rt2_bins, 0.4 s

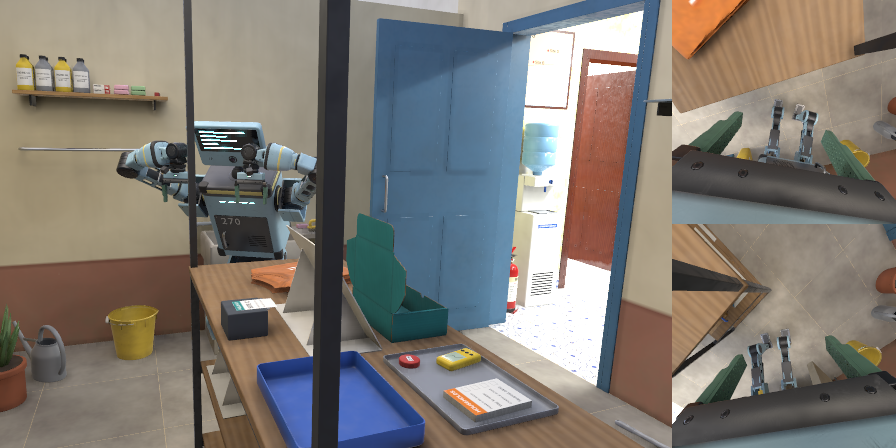R 394 -181 256, 0 0 -100, 0 -100 0, 110. L 344 125 259, 0 0 -100, 0 -100 0, 110. Base. Camera 2431 802 560, -97 -14 -18, -15 99 3

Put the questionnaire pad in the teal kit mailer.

0 128 128 128 128 128 128 0 128 128 128 128 128 128 0 110 157 121
